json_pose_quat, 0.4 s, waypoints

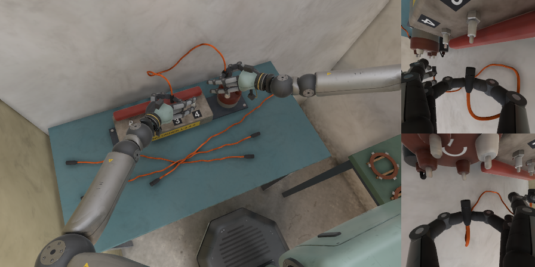R 715 -47 193, 75 54 -38, -58 82 1, 9, tips 0 -16 128, 23 78 145, 0 10 130, -23 78 145. L 688 161 177, 64 -66 -39, 72 70 0, 9, tips 0 16 128, 23 -77 145, 0 -10 130, -23 -77 145. Base. Camera 223 284 927, 36 -20 -91, -37 -93 5
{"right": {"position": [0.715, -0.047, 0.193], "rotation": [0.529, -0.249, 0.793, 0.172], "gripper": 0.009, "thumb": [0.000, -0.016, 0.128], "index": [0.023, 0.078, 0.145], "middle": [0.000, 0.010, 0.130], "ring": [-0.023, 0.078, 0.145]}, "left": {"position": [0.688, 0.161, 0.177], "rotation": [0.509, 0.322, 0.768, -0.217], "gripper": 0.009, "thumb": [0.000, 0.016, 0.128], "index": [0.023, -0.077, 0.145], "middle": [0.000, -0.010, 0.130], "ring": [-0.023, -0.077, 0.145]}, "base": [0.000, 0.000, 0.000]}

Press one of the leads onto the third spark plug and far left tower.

{"right": {"position": [0.713, -0.047, 0.179], "rotation": [0.539, -0.239, 0.788, 0.176], "gripper": 0.000, "thumb": [0.000, -0.011, 0.125], "index": [0.023, 0.076, 0.146], "middle": [0.000, 0.001, 0.125], "ring": [-0.023, 0.076, 0.146]}, "left": {"position": [0.686, 0.160, 0.161], "rotation": [0.521, 0.313, 0.763, -0.220], "gripper": 0.000, "thumb": [0.000, 0.010, 0.125], "index": [0.023, -0.076, 0.145], "middle": [0.000, -0.001, 0.125], "ring": [-0.023, -0.076, 0.145]}}
